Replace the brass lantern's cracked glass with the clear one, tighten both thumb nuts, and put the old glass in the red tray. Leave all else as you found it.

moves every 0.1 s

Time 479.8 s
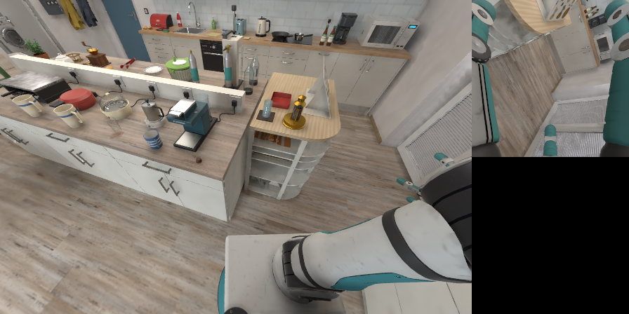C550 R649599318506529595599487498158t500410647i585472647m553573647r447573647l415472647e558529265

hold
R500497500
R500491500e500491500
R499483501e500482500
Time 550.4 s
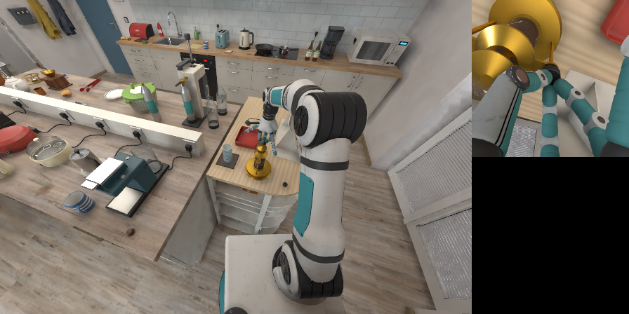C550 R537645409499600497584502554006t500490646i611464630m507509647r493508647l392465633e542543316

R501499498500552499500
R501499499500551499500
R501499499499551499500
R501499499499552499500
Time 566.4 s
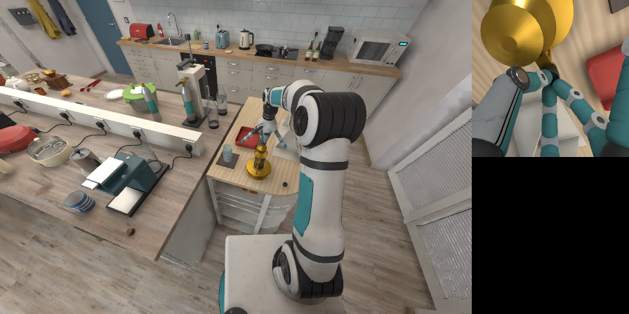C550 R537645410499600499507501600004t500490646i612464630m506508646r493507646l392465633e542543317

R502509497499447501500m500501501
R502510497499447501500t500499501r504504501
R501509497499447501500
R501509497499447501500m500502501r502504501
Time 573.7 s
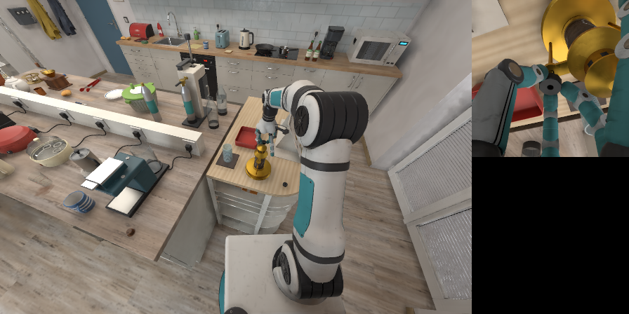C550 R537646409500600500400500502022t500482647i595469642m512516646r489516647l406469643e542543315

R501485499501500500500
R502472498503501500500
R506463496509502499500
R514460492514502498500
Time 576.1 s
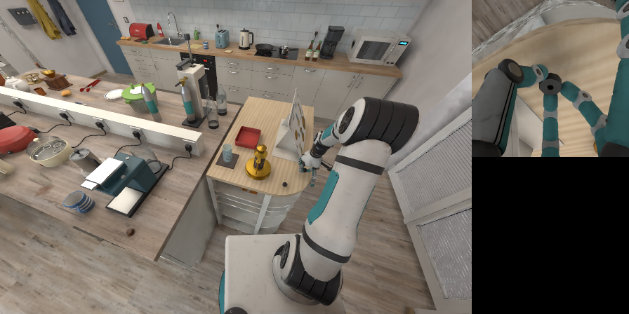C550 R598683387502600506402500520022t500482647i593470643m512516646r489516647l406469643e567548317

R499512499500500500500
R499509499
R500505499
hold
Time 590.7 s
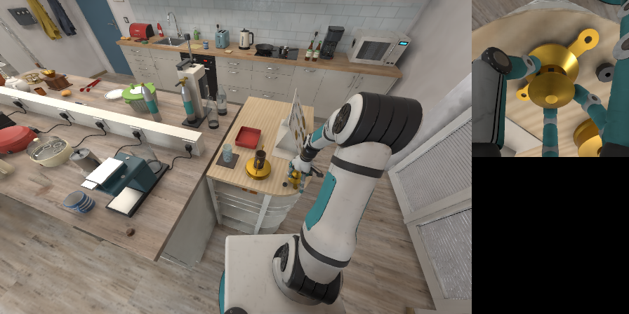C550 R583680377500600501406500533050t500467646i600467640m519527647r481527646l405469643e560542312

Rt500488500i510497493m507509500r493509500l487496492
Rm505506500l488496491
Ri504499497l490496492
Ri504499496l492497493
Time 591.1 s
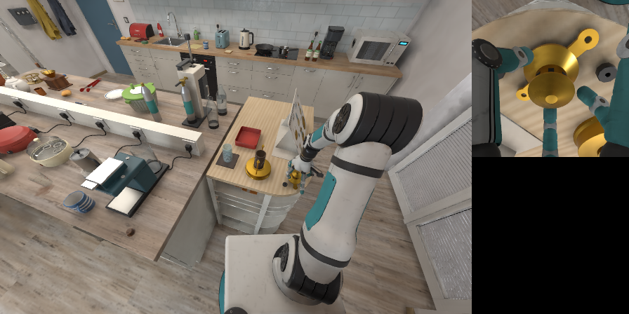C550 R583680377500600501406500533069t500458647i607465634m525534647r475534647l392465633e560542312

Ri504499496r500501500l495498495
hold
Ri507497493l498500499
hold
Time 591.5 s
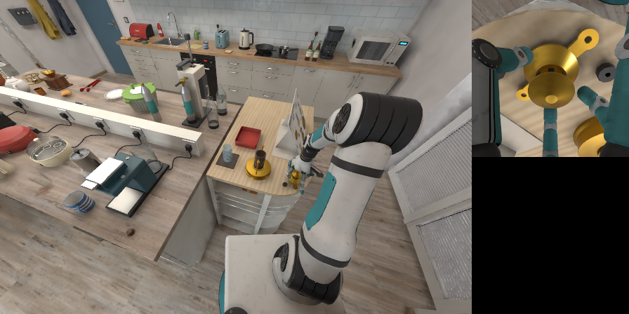C550 R583680377500600501406500533069t500458647i608465634m525535647r475534647l387463629e560542312

hold
R500487499i504499496
R500475499501500500500t500498500i504499496m501501500r499501500
R499469498504499500500t500495500m503504500r497504500
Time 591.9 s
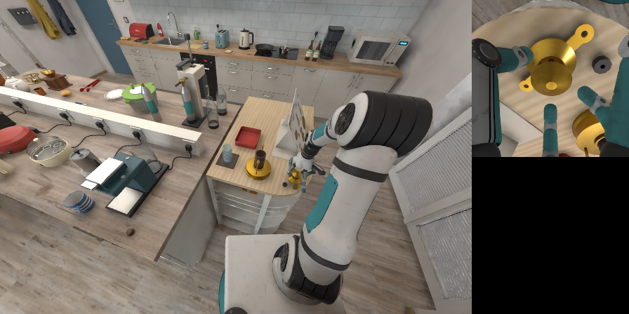C550 R583673377500600502406499533070t500457647i610464632m525535647r475535647l387464629e559540308

R496467499508499499500t500493500m504506500r496506500
R488463502512499498500
R479460505514498498500
R473460507513498498500m501501500
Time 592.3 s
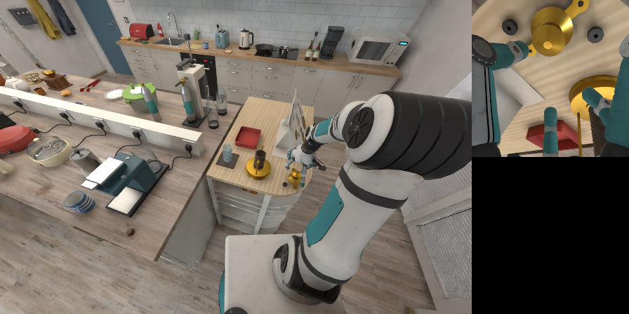C550 R576657380503598520405496530083t500451647i611464631m529540647r471540647l387464629e553532293

R470462508512499498500
R467464509512499499500
R465467509513498499500
R463472510513498498500
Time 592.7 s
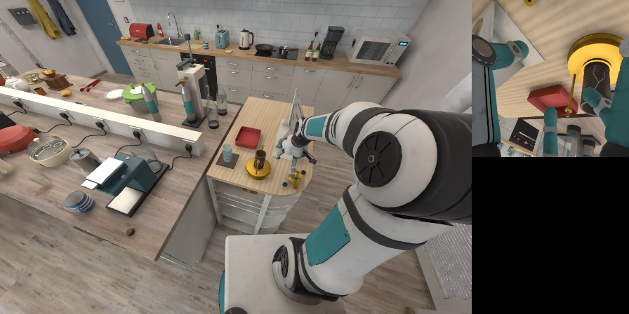C550 R561642385505592538404494527083t500450647i611464631m529540647r471540647l387464629e546528278

R460477512512498498500
R456485514506497499500
R455493515501497499500
R457503515499497500500
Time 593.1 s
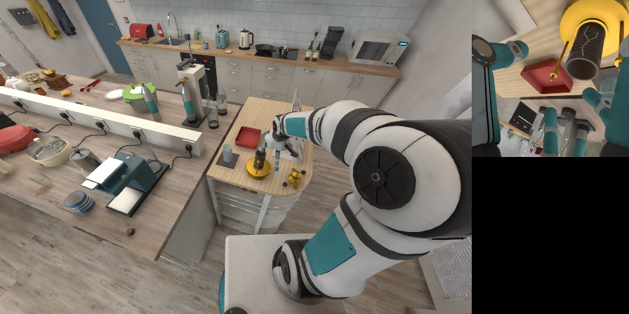C550 R544636390506589545403494524083t500450647i611464631m529540647r471540647l387464629e544528275

R462512512498498500500
R475518508499498500500
R487518504499498500500
R496512500
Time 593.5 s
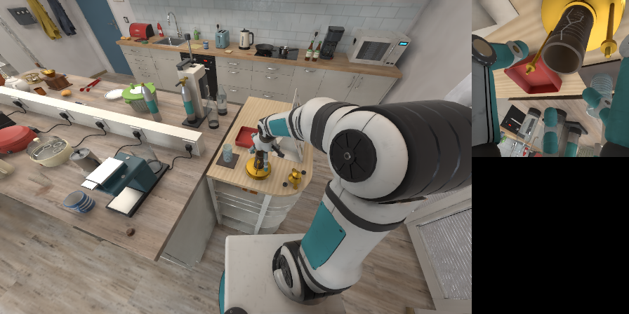C550 R532643394506590543402496521083t500450647i611464631m529540647r471540647l387464629e542529284

R500503499500499500500
hold
hold
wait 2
R502499499
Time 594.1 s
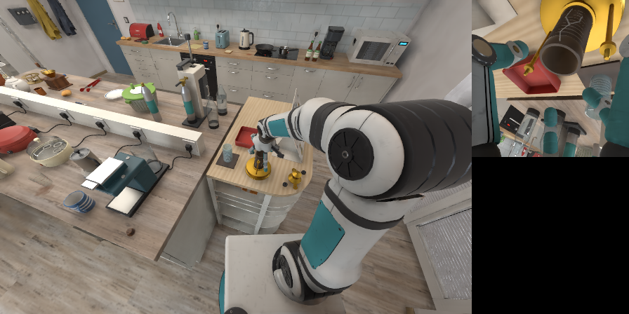C550 R532644394505590543402496520083t500450647i611464631m529540647r471540647l387464629e542529284

hold
hold
hold
R501508499
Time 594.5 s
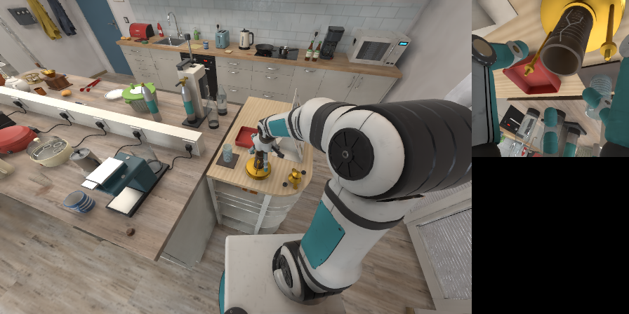C550 R532644394505590543402496520083t500450647i611464631m529540647r471540647l387464629e542529284

R501516499
R501519499
R501517499
R501516499
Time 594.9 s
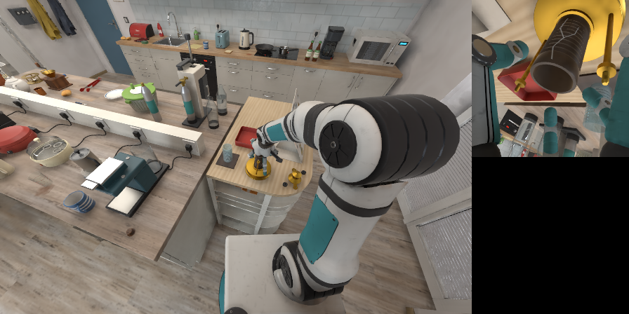C550 R532652394505590543402496520083t500450647i611464631m529540647r471540647l387464629e541531289

R502515499
R501516499
R501514498
R501508498
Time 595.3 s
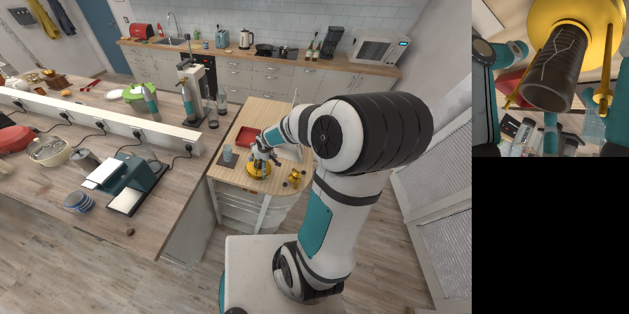C550 R532660394505590543402496520083t500450647i611464631m529540647r471540647l387464629e540532294

hold
R501499499
Rt500502500i502499498m499498500r501499500
Rt500505500m497496500r503496500
hold
Rt500505500m497496500r503496500
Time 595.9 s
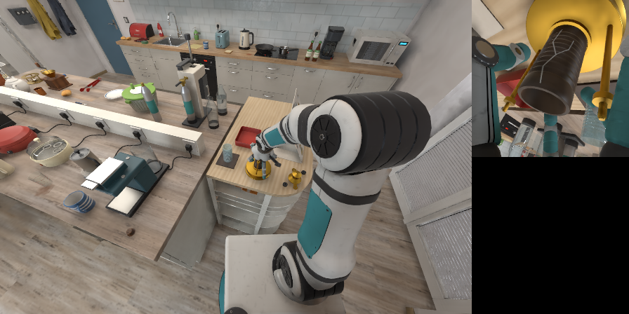C550 R532660394505590543402496520078t500453647i611464631m528538647r472539647l387464629e540532295

Rt500505500m497496500r503496500
Rt500505500m497496500r503496500
Rt500505500m497496500r503496500
Rt500505500m497496500r503496500
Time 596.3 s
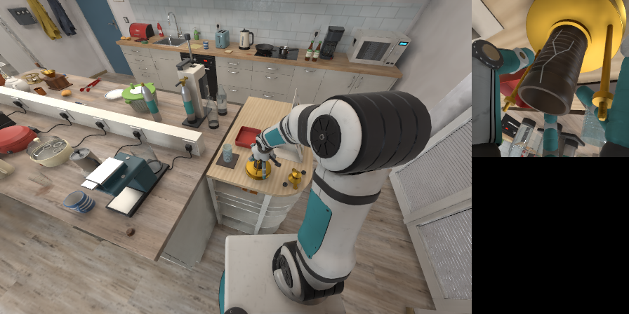C550 R532660394505590543402496520065t500460647i611464631m524533647r476533647l387464629e540532295

Rt500505500m497496500r503496500
Rt500505500m497496500r503496500
Rt500505500m497496500r503496500
Rt500502500m500499500r500499500
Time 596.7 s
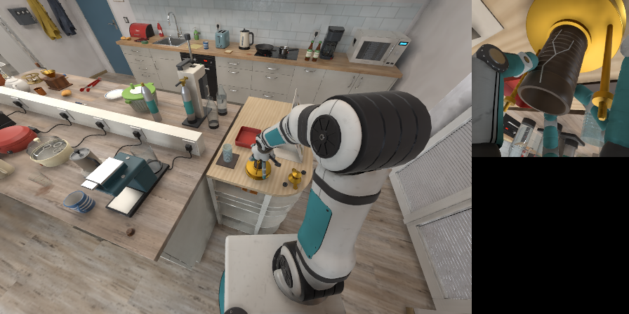C550 R532660394505590543402496520056t500465647i611464631m522530647r478530647l387464629e540532295

Rt500503499i501500499m498497499r501497499
Rt500507497i499501501m496495498r503495498l503501503
Rt500509496i495502504m495493497r505493497l507502506
Ri493502505
Rt500509497i494502505m495492497r506493497l507502505
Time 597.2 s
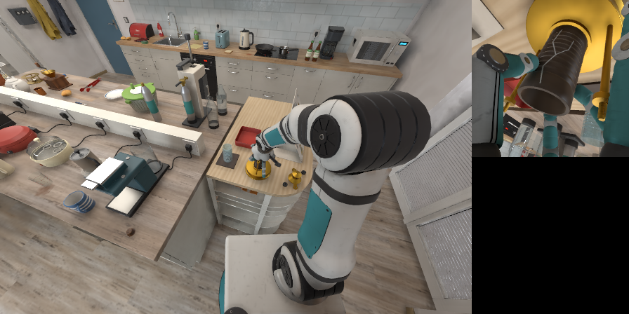C550 R532660394505590543402496520055t500466646i604466637m521529647r479529646l392465634e540532295

Ri497501502l506502505
Ri499500501l506502505
R501497499l506502504
R501488499i497501502m494493497r505493498l504501503
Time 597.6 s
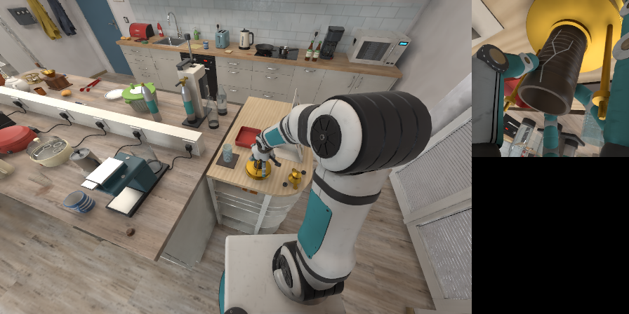C550 R532659394505590543402496521054t500466646i601467639m521529647r480529646l400468640e540532294

R501478499i498501501
R501472498r504493498l503501502
R501470499i499501501l501500500
R501470499500499500500i496501502
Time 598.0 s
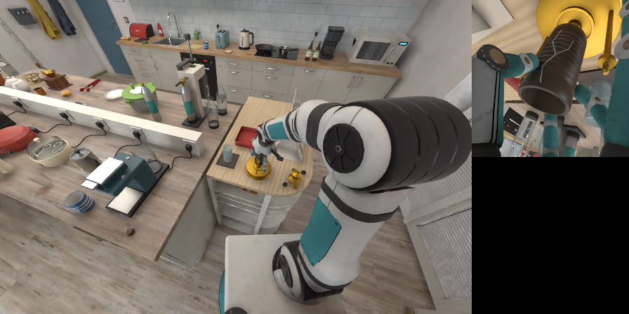C550 R532647394505590543402496520054t500466646i599468641m521529647r479529647l403468642e541530287

R501468500500498501500i496501502l501500500
R502461501500497501500i499500500l504501502
R502454502500495500500i498501501l505502503
R501450505500494500500i497501501l505502503
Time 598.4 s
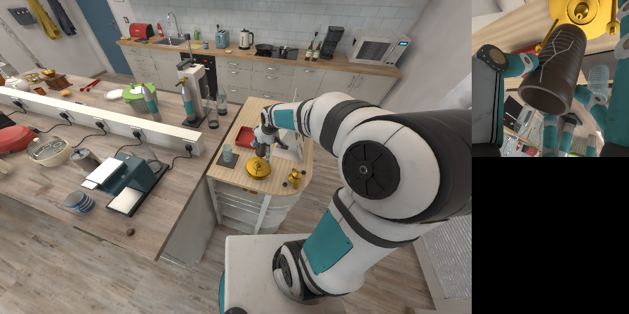C550 R532630395502590543401495514054t500466646i595469642m521529647r479529647l406469643e543528278

R500451509500493500500
R499455518499492500500
R498462528499490500500i497501501l502500501
R497480539499489500500
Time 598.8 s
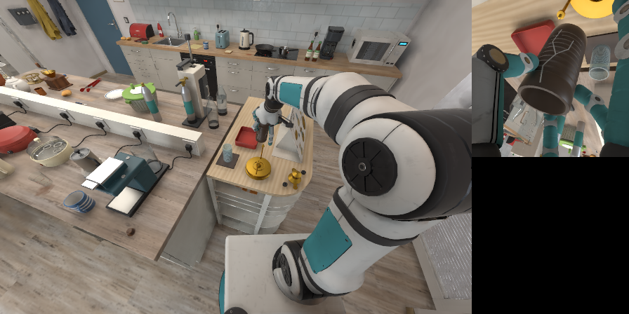C550 R531612405496591542400496501054t500466646i591471644m521529646r479529647l408470644e543528279

R497499545500489500500
R497514546500489500500
R497521543501489501500
R497526540501490501500
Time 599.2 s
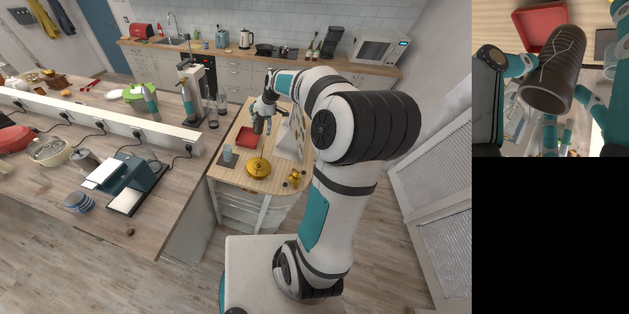C550 R529618422490591540401495486054t500466646i590471645m521529646r479529647l409470645e542534299

R497529538502490500500
R497532536502491500500
R498533535502492501500
R498534534502492501500
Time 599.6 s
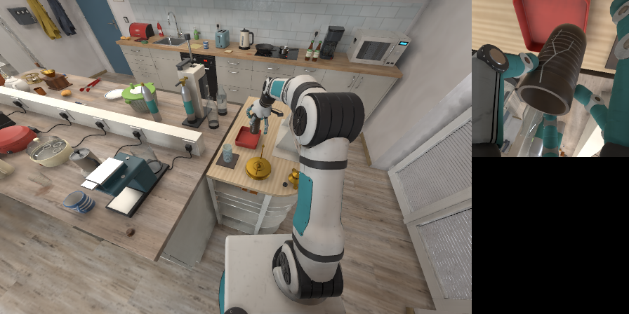C550 R527633441483590539405495470054t500466646i590471645m521529646r479529647l409470645e542544317

R498535533501493500500
R498534531501494500500
R498532529502494501500
R499526522502495501500
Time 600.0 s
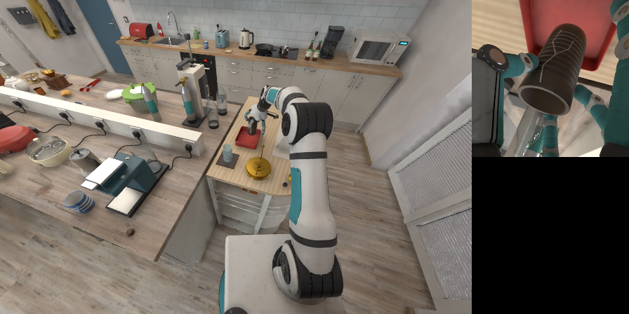C550 R525647453479590538408495462054t500466646i590471645m521529646r479529647l409470645e542558332

R500518515501497500500
R500508507r506494498
hold
R501498499501500500500
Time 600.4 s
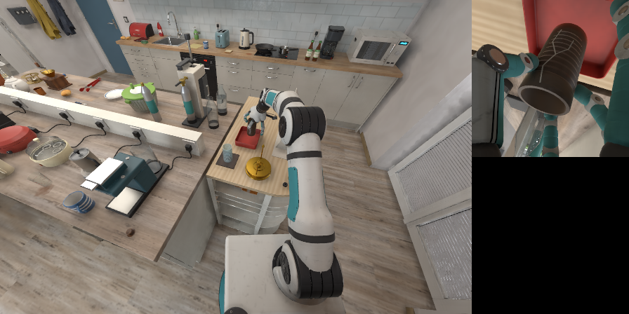C550 R525652458478590538409495459054t500466646i590471645m521529647r480529647l409470645e542564337

hold
R501501499
R502510498
R502519498
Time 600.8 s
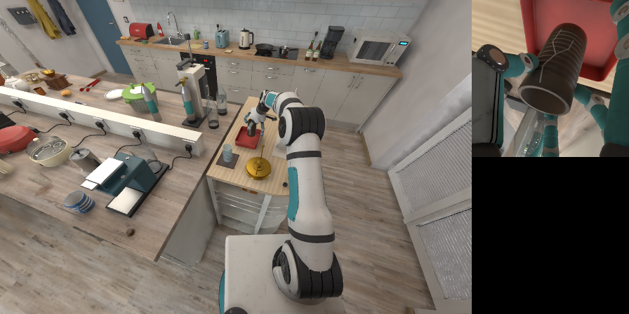C550 R525655458478590538409496459054t500466646i590471645m521529647r480529647l409470645e542564337

R502524498
R501523499500500500500
R501517499
R501510499
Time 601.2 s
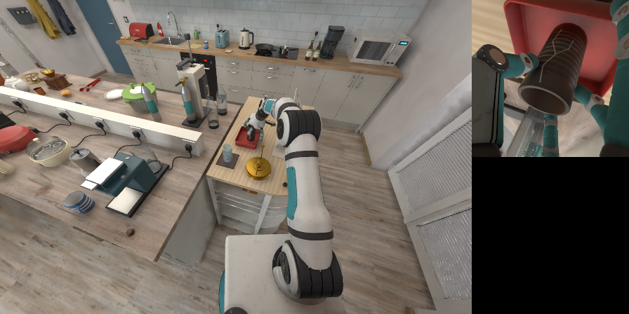C550 R525665458478590538409496459054t500466646i590471645m521529647r480529647l409470645e542568340

R501506498500500500500
R501506498m494494498r505493497
hold
R501500499
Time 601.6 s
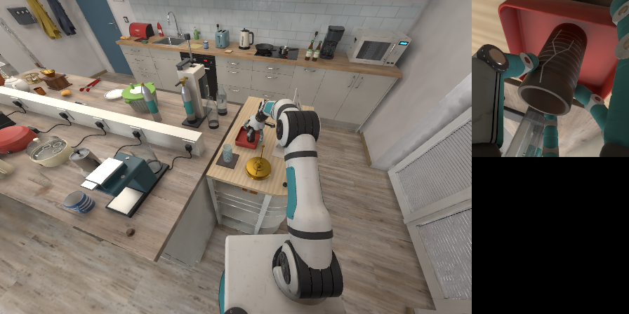C550 R525667458479590538409496459054t500466646i590471645m521529647r479529647l409470645e542569340

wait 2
Rt500505499m497497499r503496499
Rt500501500m501500500r501500500
Rt500499500r500501500
Rm501501500r500501500
Rt500499500r499501500
Rt500498500i502500499m501501500l499500499
Rt500494500i503499499m502504500r497504500l497499499
Rt500491500i513496493m504506500r495506500l488496493
Rt500490500i516495490m506508500r494508500l487496492
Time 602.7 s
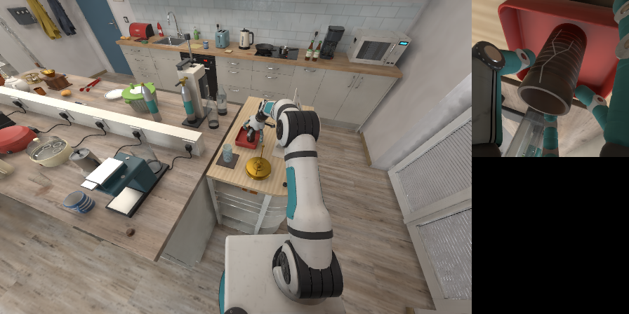C550 R525667458479590538409496459066t500459647i594470643m524533647r476534647l405469643e542569340

R501499499t500491500i515495490m506507500r494507500l490497493
Ri511496491l494498495
Ri508497494r498502499l494498495
Rl493498494
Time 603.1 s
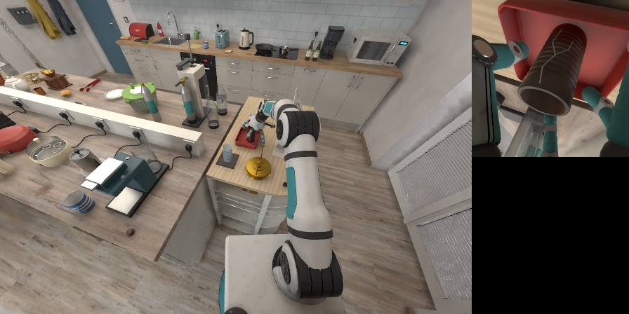C550 R525667458479590538409496459083t500450647i609465632m529539647r471540647l394465635e542569341

Ri503499497l493498494
hold
hold
R501487499
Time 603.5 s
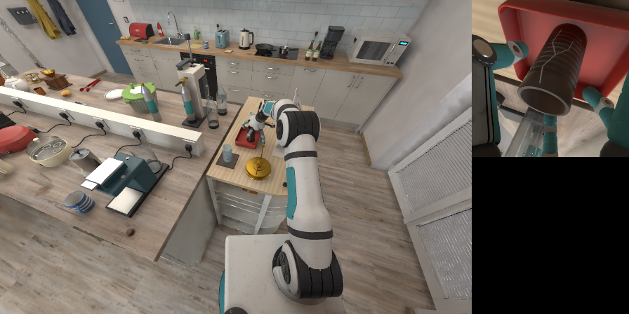C550 R525667458479590538409496459083t500450647i612464630m529540647r471540646l388463630e542569341

R501476499
R501469498i501500500
R499468497501500499500
R493466491502499497500
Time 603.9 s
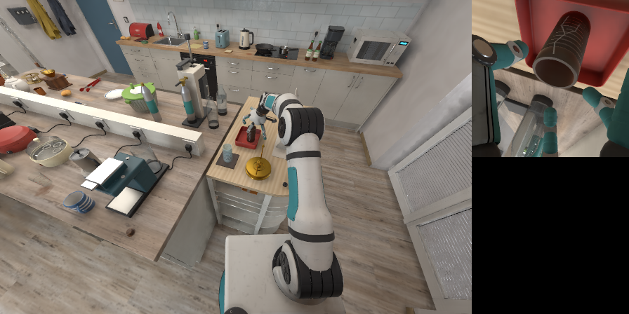C550 R525656457479590538409496459083t500450647i614463628m529540647r471540646l388463630e542564337

R486466483503499495500
R479468474503499495500
R475473468503499496500
R472481465503499495500
